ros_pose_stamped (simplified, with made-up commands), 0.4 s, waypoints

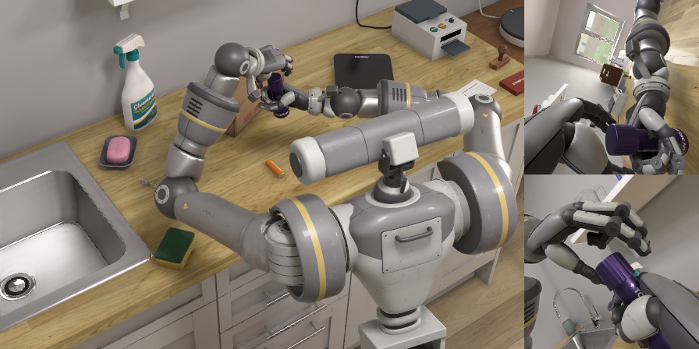R 607 101 241, -25 96 -14, 92 28 28, 0, tips 1 48 93, 15 33 77, 5 32 62, -6 22 59, -14 24 65. L 634 61 291, 48 -15 -86, -15 96 -25, 55, tips 12 -6 105, 20 -73 105, 5 -73 105, -8 -33 56, -18 -33 50. Camera -750 573 1335, 70 -24 -67, -34 -94 -1
right_pose: {position: {x: 0.6068, y: 0.1006, z: 0.2410}, orientation: {x: -0.370, y: -0.658, z: -0.471, w: 0.456}}
right_gripper: {position: 0.0000}
right_thumb: {thumb_x: 0.0009, thumb_y: 0.0476, thumb_z: 0.0929}
right_index: {index_x: 0.0154, index_y: 0.0332, index_z: 0.0773}
right_middle: {middle_x: 0.0052, middle_y: 0.0317, middle_z: 0.0617}
right_ring: {ring_x: -0.0064, ring_y: 0.0221, ring_z: 0.0586}
right_little: {little_x: -0.0142, little_y: 0.0238, little_z: 0.0649}
left_pose: {position: {x: 0.6343, y: 0.0607, z: 0.2909}, orientation: {x: -0.105, y: 0.959, z: -0.105, w: 0.241}}
left_gripper: {position: 0.0547}
left_thumb: {thumb_x: 0.0124, thumb_y: -0.0058, thumb_z: 0.1047}
left_index: {index_x: 0.0197, index_y: -0.0733, index_z: 0.1053}
left_middle: {middle_x: 0.0055, middle_y: -0.0730, middle_z: 0.1052}
left_ring: {ring_x: -0.0084, ring_y: -0.0335, ring_z: 0.0557}
left_little: {little_x: -0.0180, little_y: -0.0330, little_z: 0.0501}

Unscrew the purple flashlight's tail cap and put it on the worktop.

right_pose: {position: {x: 0.6067, y: 0.1004, z: 0.2154}, orientation: {x: -0.364, y: -0.663, z: -0.468, w: 0.457}}
right_thumb: {thumb_x: 0.0084, thumb_y: 0.0741, thumb_z: 0.0730}
right_index: {index_x: 0.0144, index_y: 0.0311, index_z: 0.0754}
right_middle: {middle_x: 0.0056, middle_y: 0.0278, middle_z: 0.0583}
right_ring: {ring_x: -0.0080, ring_y: 0.0228, ring_z: 0.0525}
right_little: {little_x: -0.0128, little_y: 0.0227, little_z: 0.0593}
left_pose: {position: {x: 0.6216, y: 0.0608, z: 0.2661}, orientation: {x: -0.126, y: 0.986, z: -0.106, w: 0.036}}
left_gripper: {position: 0.0552}
left_thumb: {thumb_x: 0.0124, thumb_y: -0.0059, thumb_z: 0.1048}
left_index: {index_x: 0.0197, index_y: -0.0736, index_z: 0.1053}
left_middle: {middle_x: 0.0056, middle_y: -0.0725, middle_z: 0.1047}
left_ring: {ring_x: -0.0084, ring_y: -0.0338, ring_z: 0.0554}
left_little: {little_x: -0.0178, little_y: -0.0331, little_z: 0.0501}
